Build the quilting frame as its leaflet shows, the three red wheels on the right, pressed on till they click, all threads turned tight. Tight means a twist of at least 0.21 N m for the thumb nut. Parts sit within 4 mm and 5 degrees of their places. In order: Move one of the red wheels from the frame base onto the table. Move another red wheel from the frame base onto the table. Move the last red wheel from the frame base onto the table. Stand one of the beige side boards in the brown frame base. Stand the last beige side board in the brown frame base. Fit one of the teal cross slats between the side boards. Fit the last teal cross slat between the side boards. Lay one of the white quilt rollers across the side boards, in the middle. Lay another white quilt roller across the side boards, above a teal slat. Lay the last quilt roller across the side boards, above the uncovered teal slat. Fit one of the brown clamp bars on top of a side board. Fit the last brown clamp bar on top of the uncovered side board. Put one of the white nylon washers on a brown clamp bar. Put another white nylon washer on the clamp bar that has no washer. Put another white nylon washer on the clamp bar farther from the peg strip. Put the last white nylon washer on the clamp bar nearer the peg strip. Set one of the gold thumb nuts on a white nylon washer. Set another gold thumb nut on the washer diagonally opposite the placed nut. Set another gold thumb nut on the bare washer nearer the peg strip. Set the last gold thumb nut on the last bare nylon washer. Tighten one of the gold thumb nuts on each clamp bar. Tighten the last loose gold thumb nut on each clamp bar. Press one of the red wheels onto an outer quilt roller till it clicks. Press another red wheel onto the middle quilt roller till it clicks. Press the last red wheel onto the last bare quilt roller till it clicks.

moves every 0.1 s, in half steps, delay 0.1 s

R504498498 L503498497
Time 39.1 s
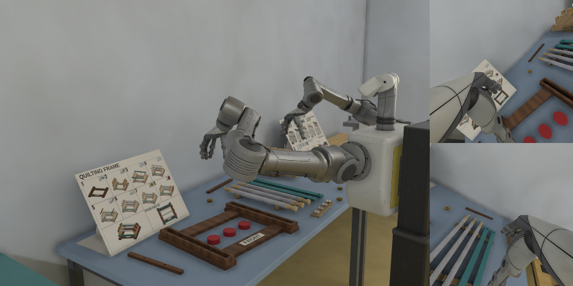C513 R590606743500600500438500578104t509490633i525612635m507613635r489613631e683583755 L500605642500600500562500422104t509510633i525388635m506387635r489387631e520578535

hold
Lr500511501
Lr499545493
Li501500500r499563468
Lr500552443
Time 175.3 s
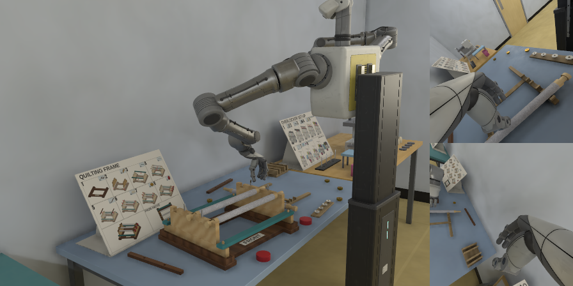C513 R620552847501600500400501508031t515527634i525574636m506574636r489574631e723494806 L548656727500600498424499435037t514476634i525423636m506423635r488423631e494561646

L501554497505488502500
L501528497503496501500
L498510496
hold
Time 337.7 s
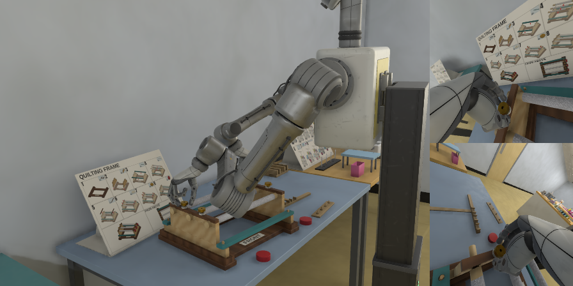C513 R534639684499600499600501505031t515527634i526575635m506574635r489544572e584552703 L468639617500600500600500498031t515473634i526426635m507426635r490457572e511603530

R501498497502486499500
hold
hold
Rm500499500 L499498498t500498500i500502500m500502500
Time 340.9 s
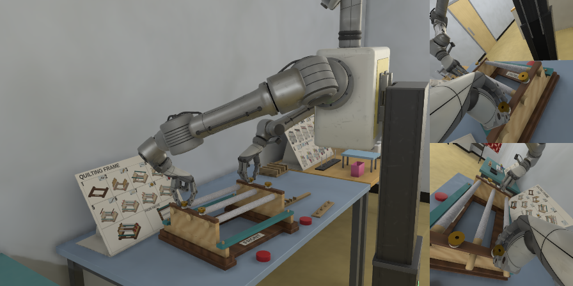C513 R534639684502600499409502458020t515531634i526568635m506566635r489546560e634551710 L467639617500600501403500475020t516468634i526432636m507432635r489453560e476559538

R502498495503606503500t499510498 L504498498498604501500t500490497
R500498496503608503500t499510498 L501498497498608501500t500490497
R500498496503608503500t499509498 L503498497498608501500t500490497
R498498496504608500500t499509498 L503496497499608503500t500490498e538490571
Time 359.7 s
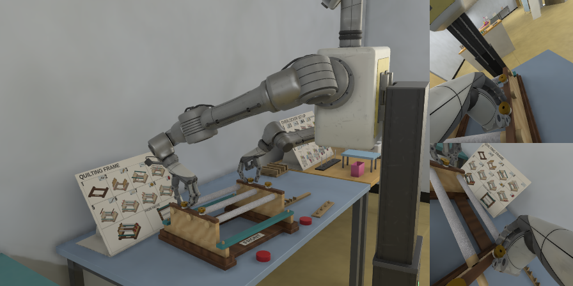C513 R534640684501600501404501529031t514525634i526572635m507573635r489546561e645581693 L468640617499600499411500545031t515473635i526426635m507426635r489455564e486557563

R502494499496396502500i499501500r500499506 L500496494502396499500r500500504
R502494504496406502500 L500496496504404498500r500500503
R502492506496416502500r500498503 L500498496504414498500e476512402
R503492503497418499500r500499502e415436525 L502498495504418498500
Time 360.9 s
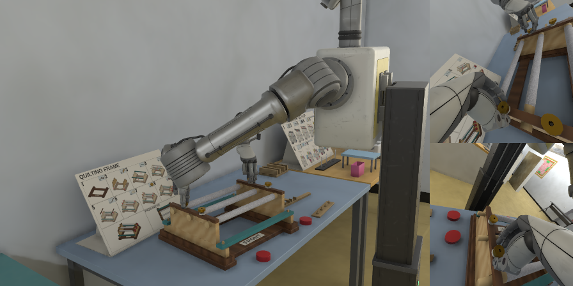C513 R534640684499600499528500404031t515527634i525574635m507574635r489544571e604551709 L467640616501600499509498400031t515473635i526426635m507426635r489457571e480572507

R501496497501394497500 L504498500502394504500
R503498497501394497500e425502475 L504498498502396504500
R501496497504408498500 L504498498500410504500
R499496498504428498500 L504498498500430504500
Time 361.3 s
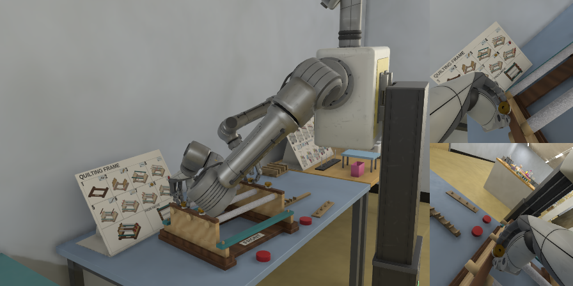C513 R534640684499600499586500448031t515527634i525574635m507574635r489544571e589551705 L468640616502600501574499433031t515473635i526426635m507426635r489457571e496592509

R501498497502458499500 L502498499500458504500
R501498497501482497500
L502498499
L504498498498500501500
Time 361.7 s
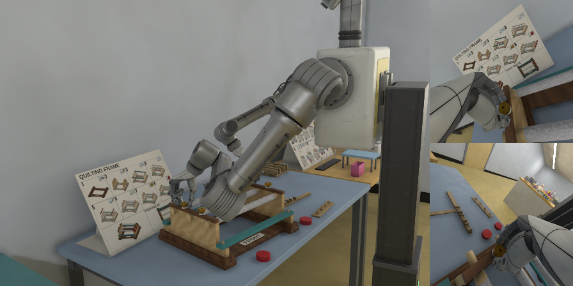C513 R534640684500600500596500473031t515527634i525574635m507574635r489544571e584551703 L467640616500600501589500454031t515473635i526426635m507426635r489457571e504599516

hold
hold
hold
hold
hold
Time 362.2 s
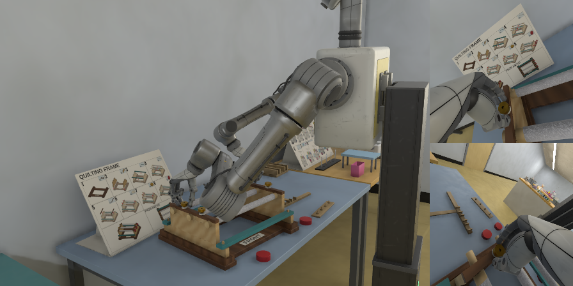C513 R534640684501600500596499473031t515527634i525574635m507574635r489544571e584551703 L468640616500600500589500454031t515473635i526426635m507426635r489457571e504599517

R504498498 L500500500
hold
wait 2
Rt500503500i500498500m500497500 Lt501496500i500502500m500503500
R501498497501502502500t501505500i500496500m500495500 Lt501494500i500504500m500505500
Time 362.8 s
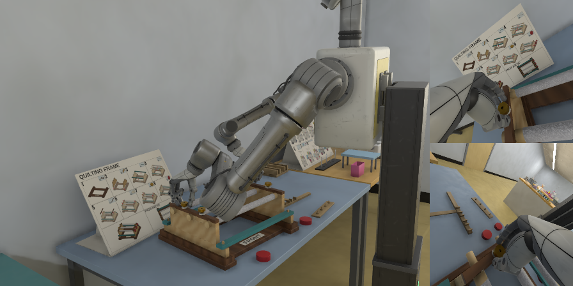C513 R535640684501600500596499473031t515527634i525574635m507574635r489544571e584551703 L468640617500600500589500454031t515473635i526426635m507426635r489457571e504599517

Ri500496500m500495500 L501498497500502500500t501494500i500504500m500505500
Rt501504500i500495500m500495500 Lt500498500i500504500m500505500
R502498499500502500500t500499500i500495500m500499500 L502498499500502500500t500500499i500504501m500503500
Rt500501500i501500500m500499499 L502498499500502500500i500505500m500500499
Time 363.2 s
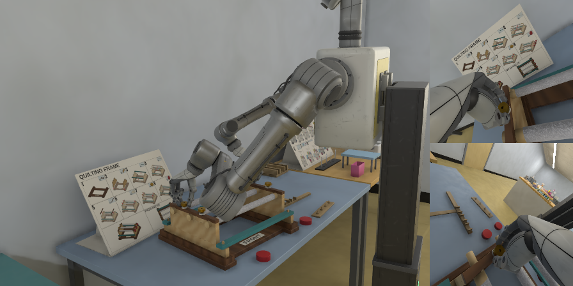C513 R535640684500600500596500472023t515531634i525570635m507570636r489544571e584551704 L468640617500600500588500453023t515469635i526431635m507430636r489457571e504599517

R501498497500504500500t501506498i500499499m500497498 L501498497500504500500i499503500
R501498497500508500500t501510498i499497499m500495498r500500497 L501498497500508500500t501494499i499502499m500504499
R502498499500526500500t501512497i499495499m500493498 L501498497500528500500t501489498i499503498m500506498r500500497
R501498497500546500500t501511497r500500497 L501496497500552500500t501493499i500502499m500504499
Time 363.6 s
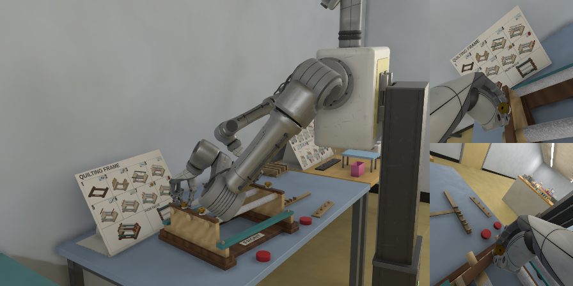C513 R535640684500600500595500468021t516532634i526569635m507569635r489544570e585551704 L468640617500600500587500450022t515470634i526433636m507431635r489457571e503599516

R503498497500572500500t501511497r500500497 L501496497502580499500t501493499i500503499m500504499r500500497
R502498499500592500500t501511497r500500497e546498516 L501498497502602499500t501492498r500500497e421414451
R502498499500602500500t501511497r500500497 L501498497502614499500t501490498i499504499m500505498r500500497
R502498499499602503500 L501498497501614497500t501489497m500506498r500500497
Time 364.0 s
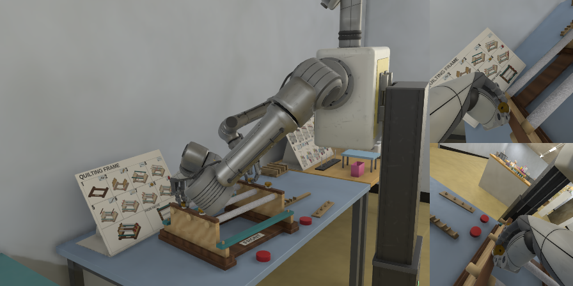C513 R535640684500600501570500428020t516532634i526568635m507568635r489544566e591551706 L468640617499600499549499413020t515469634i526433635m507431635r489457567e492588507

R502498499499596503500t501511497r500501497 L498496496503606497500t501488497i499504499r500499497
R504498500499590503500e572488516 L498496496501598497500t501488497i499504499m500506498r500499497e441398551
R504498498499590503500 L497496497501596497500t501488497r500499497
R502498499501592502500t501511497r500501498 L500496500501600497500t501488497r500499498
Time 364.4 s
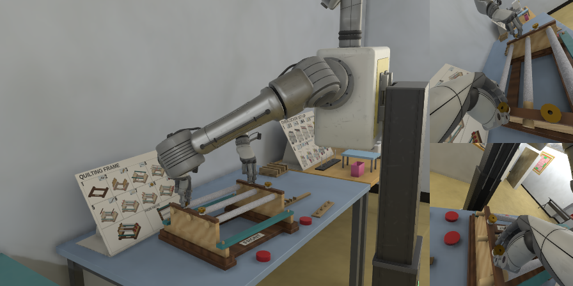C513 R535640684501600501508501400020t516533634i526568635m507568635r489544562e606550710 L468640617498600499475499403020t516468634i526433635m507431635r489456563e476564510

R502498499500594500500 L500496500500604496500t501488497m499507498
R502498499501594502500 L503496501500604496500t500488497r500498499
R503498501501592502500t501511497i499495498r500501499 L503496501499602498500t500489497i499505498
R501498497500588504500e570516492 L503496501500598500500t500489497
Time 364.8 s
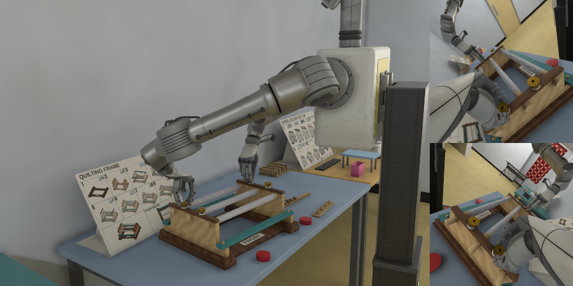C513 R535640684502600501451502413020t516533634i526569635m507568635r489545561e621546712 L467640616499600500423500437020t516468634i526433635m506431636r489455561e475561529

R500498496500584504500e584570474 L503496501498596501500t500489497
R502498495502588504500 L503496501498600501500t500489497
R500498496502596504500e578634433 L504496500498606501500t500489497
R500498496503602503500 L504496498498596501500t500489498m500508497
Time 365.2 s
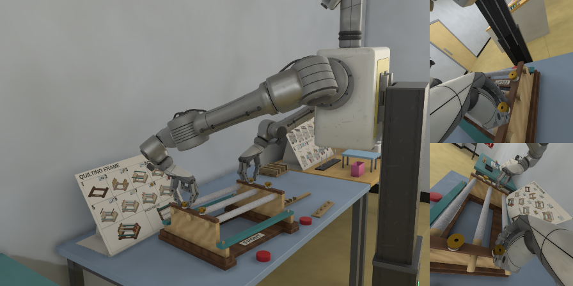C513 R535640684502600499406502466019t516533634i526568635m507568635r489546560e638556708 L467640617500600501401500512020t516467634i526432635m506431636r489453560e481559552

R501498497503604503500 L503496497498580501500t500489498
R498498496503592503500 L501496497498550501500t500489497
R498498496504572500500 L501496497498522501500t499489497
R498498496504546500500 Lt499490497i500505499m500507497
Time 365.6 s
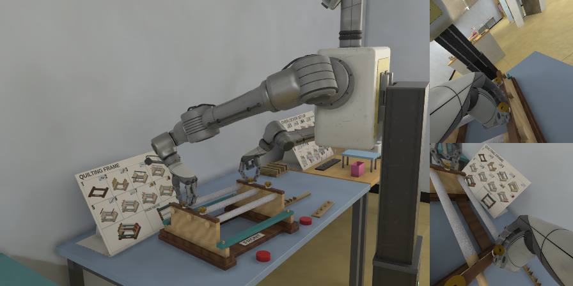C513 R535640684500600498406501534019t516533634i526568635m507568635r489546560e646583691 L468640617501600501422500562020t516468635i525433635m506431636r489453560e488557566

L503496497t499493498i500503499m501506497
L503496497499500503500t499493498
R502496499502500499500 Lt499493498
Lt499492498
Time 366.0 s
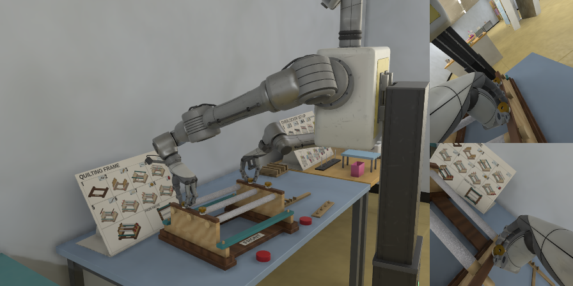C513 R535640684500600500415500553019t516532634i526568635m507568635r489546560e645590686 L468640617500600500423500564020t516468634i526433635m507431636r489453560e489557567

Lt499492498
Lt499493498
R499498498t501507498i499497499m500497499 Lt499495499i499502500m499505499
Rt500502500i500499500m500499500 Lt500499500i500501500m500501500
R499498498500498500500t500499500i500501500m500501500 L503498497t500501500i500499500m500499500
L503498497500498500500
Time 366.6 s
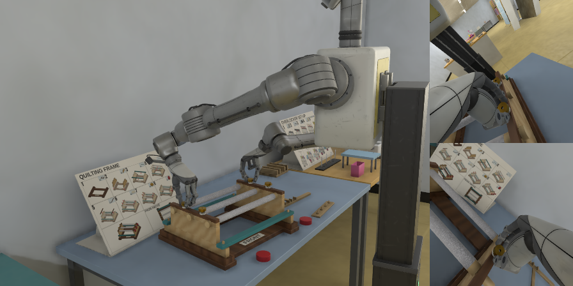C513 R535640684500600500415500553020t515532634i526568635m507568635r489546560e644590686 L467640617500600500423500564021t515468634i526432635m507431636r489453560e489557567

R501498497500492500500i500501500m500501500 L503498497500490500500t500501500i500499500m500499500
R501498497500472500500t500500499i500502500m500502500 L502498495500468500500t500501500i500499500m500499500e494496496
R501498497500446500500t500497500i500504500m500504500 L502498495500442500500t499504500i500496500m500496500
R501498497500422500500i500503500m500504500 L500498496502414499500i500495500
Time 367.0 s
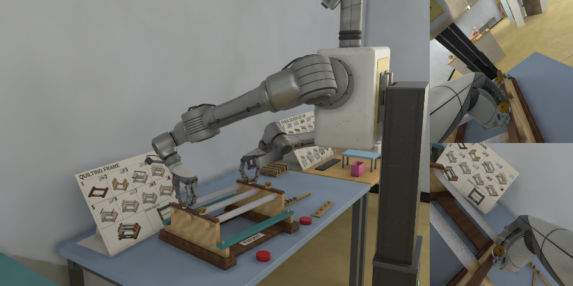C513 R535640684500600500413500548023t515530634i526570635m507569635r489546560e645587688 L468640617500600499420500560024t515470634i526431635m507429636r489453560e488557566

R500498496498404501500t500497500i500501500m500502500 L500498496502396499500i500497500
R500496496498396501500t500499500m500502500r500499504 L500498494502386499500r500502505e452514379
R502494499498398501500i500501500r500497506 L500496494502386499500
R502494504496408502500r500498508 L501496493504396498500i499500500m500500499r500501506
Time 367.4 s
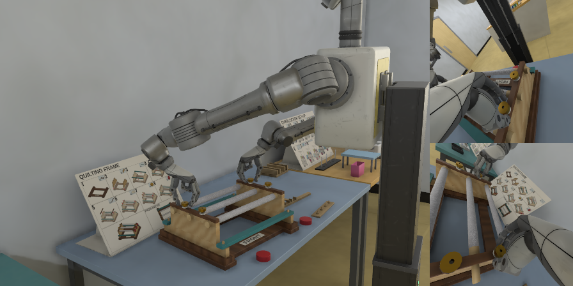C513 R534641683501600501402501482030t515527634i526573635m507573635r489546561e642565703 L467640617499600499401499490032t515473634i526426635m507425636r489454562e479559547

R502492506497416499500i499501500r500499506 L502496495504402498500t500499500r500501506e481510391
R503492501497418499500r500500505 L502498495504406498500r500501505
R502494495497414499500 L502500495502404499500
R500494494496412500500 L504500494502404499500e505520418
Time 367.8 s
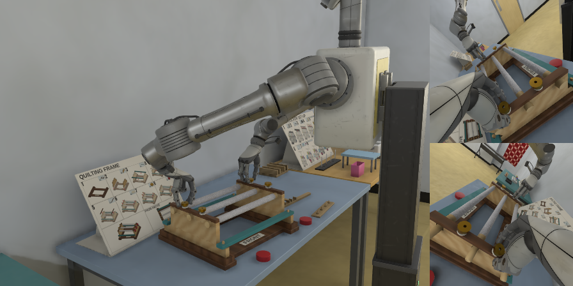C513 R535640685500600502431502427031t515527634i525574635m507574635r489544569e626546712 L467640617499600498432498427031t515473634i525426635m507425635r489456570e475560524

R500494494497412499500 L505498496504406500500r500500501e525554425
R500496494499412498500 L506498498504404500500
R500498494500406496500 L506500498503398501500
R500498496500400496500 L504500498503390503500
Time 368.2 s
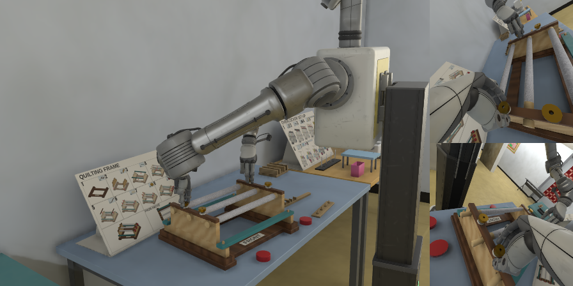C513 R535640684498600501487500401031t515527634i525574635m507574635r489544571e613549711 L467640617501600498494498400031t515472634i525426635m507425635r489456571e479569508

R500496496501396497500 L502500499502384504500
R501498497501396497500e408506476 L502498499502386504500
R501498497501394497500 L504498498500402504500
R501498497501396497500 L503500497500424504500
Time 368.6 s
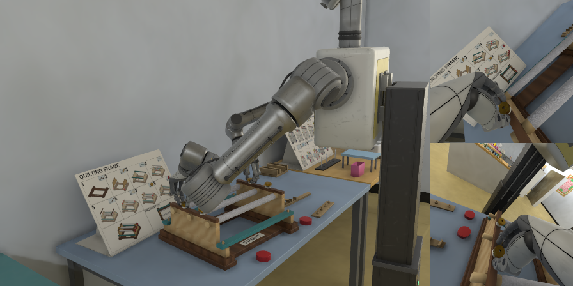C513 R535640684499600500556501417031t515527634i525574635m507574635r489544571e596552707 L468640617502600500567499426031t515472634i525426635m507425635r489456571e495591510

R500498496501412497500 L501500497499456503500
R500496496502432499500
R500496496502460499500
L503498497499500503500
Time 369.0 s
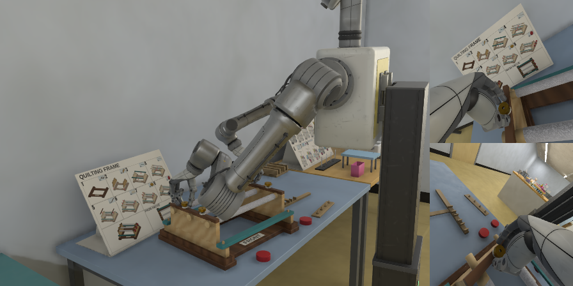C513 R535640684499600499592500462031t515527634i525574635m507574635r489544571e586552704 L468640617501600501589499454031t515472634i525426635m507425635r489456571e503599517

hold
R502498499502500499500
Rt500501500m500498500 Lt500498500i500501500m500501500
R501498497t501504500i500497500m500495500 Lt501494500i500505500m500504500
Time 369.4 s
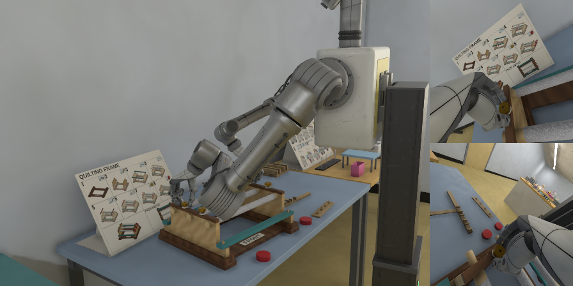C513 R535640684500600500596500473031t515527634i525574635m507574635r489544571e585552703 L468640617500600500589500454031t515472634i525426635m507425635r489456571e503599517

Rm500495500 Lm500504500
Rt501504501i500496501m500495500 Lt501495500i500505500m500504500
R501498497500502500500t500499500i500496500m500495500 L499498498500502500500t500500499i500501500m500504500
Ri500495500m500499500 Lm500504500
